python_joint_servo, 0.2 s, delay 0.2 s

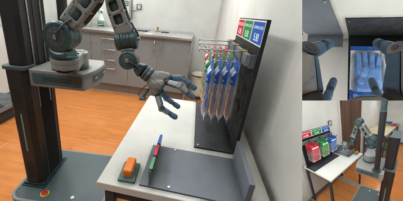R joints 76 -76 32 136 10 -47 -34, 586 -200 176, 85 -11 -51, 45 66 60, 126, tips 0 -71 158, 74 0 157, 0 74 158, -73 0 158. Torso joints 574. Base. Camera 525 -979 489, -8 92 -38, 99 11 7
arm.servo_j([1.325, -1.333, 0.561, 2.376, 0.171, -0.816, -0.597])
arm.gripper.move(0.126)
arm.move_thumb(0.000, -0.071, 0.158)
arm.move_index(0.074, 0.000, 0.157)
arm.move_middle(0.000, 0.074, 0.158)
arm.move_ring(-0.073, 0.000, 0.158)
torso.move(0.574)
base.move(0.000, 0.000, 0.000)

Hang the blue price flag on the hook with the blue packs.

arm.servo_j([1.346, -1.175, 0.468, 2.247, -0.039, -0.286, -0.851])
arm.gripper.move(0.090)
arm.move_thumb(0.000, -0.052, 0.158)
arm.move_index(0.054, 0.000, 0.157)
arm.move_middle(0.000, 0.054, 0.158)
arm.move_ring(-0.054, 0.000, 0.158)
